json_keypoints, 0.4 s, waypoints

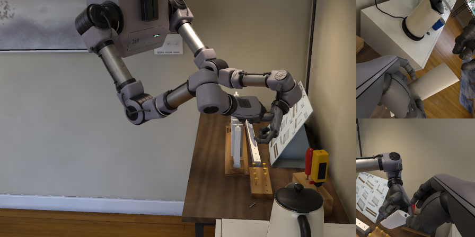R 573 -69 361, -17 59 -79, 71 62 32, 27, tips 15 26 124, 22 68 125, 5 68 126, -11 40 66, -27 37 59. L 545 -2 270, -70 -64 -32, -68 43 60, 25, tips 16 -20 109, 23 -75 109, 5 -46 63, -12 -43 56, -28 -40 51. Base. Camera 1134 -1163 853, -57 73 -37, 80 61 -3
{"right": {"points": [593.3, -140.1, 455.5, 555.9, -83.4, 353.8, 589.3, -54.2, 368.6], "thumb": [15.1, 26.1, 124.1], "index": [22.3, 67.8, 125.3], "middle": [5.0, 67.8, 125.6], "ring": [-11.3, 40.2, 65.8], "little": [-27.0, 37.3, 59.3]}, "left": {"points": [628.4, 75.5, 309.0, 529.6, 8.3, 283.7, 560.1, -11.3, 256.8], "thumb": [15.5, -20.0, 109.5], "index": [23.5, -74.7, 109.2], "middle": [5.0, -45.5, 62.9], "ring": [-11.8, -43.3, 55.5], "little": [-27.7, -40.0, 51.0]}, "base": [0.0, 0.0, 0.000]}

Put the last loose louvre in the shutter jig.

{"right": {"points": [582.5, -120.0, 425.0, 544.1, -61.9, 324.5, 576.8, -32.2, 340.1], "thumb": [15.1, 25.9, 124.2], "index": [21.9, 67.9, 125.3], "ring": [-11.4, 40.2, 65.9], "little": [-27.4, 38.0, 58.6]}, "left": {"points": [628.4, 75.5, 309.2, 534.6, 5.1, 279.4, 555.1, -8.0, 261.4], "thumb": [17.1, -28.5, 107.6], "index": [22.4, -67.4, 106.8], "ring": [-11.7, -43.4, 55.4], "little": [-27.5, -40.0, 51.6]}}
